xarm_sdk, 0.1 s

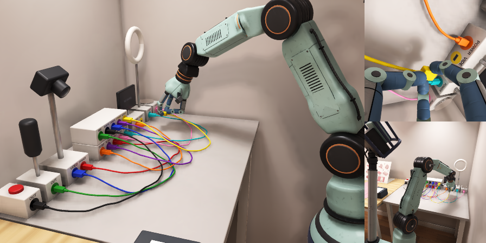R 575 -217 65, 47 -6 -88, 87 -10 48, 11, tips 0 -7 132, 16 7 147, -16 5 147. Base. Camera 149 843 446, 30 -89 -35, -95 -32 -2
arm.set_servo_cartesian([574.7, -217.1, 65.1, 151.4, 0.3, 83.2])
arm.set_gripper_position(66)
arm.move_thumb(0.0, -6.7, 131.9)
arm.move_index(15.7, 6.8, 147.5)
arm.move_middle(-15.9, 5.1, 147.4)
base.move(0.0, 0.0, 0.0)

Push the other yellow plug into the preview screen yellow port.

arm.set_servo_cartesian([612.8, -211.8, 50.2, 151.1, 0.2, 89.3])
arm.set_gripper_position(0)
arm.move_thumb(0.0, -4.8, 130.9)
arm.move_index(-2.1, -0.1, 138.6)
arm.move_middle(2.1, -0.2, 138.7)
